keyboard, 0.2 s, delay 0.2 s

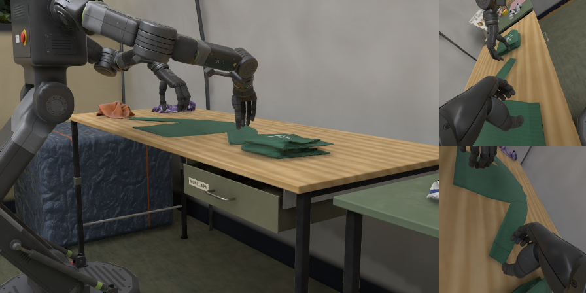R 61 214 1595, 0 100 0, 9 0 100, 55, tips 15 12 124, 21 82 126, 4 82 125, -12 83 122, -27 84 109. L -170 177 1772, 0 100 0, -85 0 53, 50, tips 15 -14 125, 21 -80 125, 4 -80 125, -12 -80 122, -27 -82 109. Base. Camera 1062, 0 18 98, 100 0 0

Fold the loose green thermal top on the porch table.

R> f10 x1 L> a1 f24 s5 e1 x1
